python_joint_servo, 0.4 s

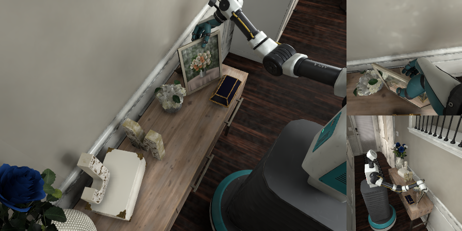R joints 57 20 58 41 -88 27, 659 -304 1028, -8 66 -74, 92 -23 -30, 45, tips 15 17 125, 21 77 126, 4 77 125, -12 77 122, -27 79 109. Torso joints 380. Base. Camera 222 442 1798, 34 -39 -86, -81 -58 -6
arm.servo_j([1.000, 0.353, 1.010, 0.717, -1.537, 0.467])
arm.gripper.move(0.045)
arm.move_thumb(0.015, 0.017, 0.125)
arm.move_index(0.021, 0.077, 0.126)
arm.move_middle(0.004, 0.077, 0.125)
arm.move_ring(-0.012, 0.077, 0.122)
arm.move_little(-0.027, 0.079, 0.109)
torso.move(0.380)
base.move(0.000, 0.000, 0.000)

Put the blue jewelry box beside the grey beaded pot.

arm.servo_j([1.016, 0.357, 0.992, 0.718, -1.539, 0.459])
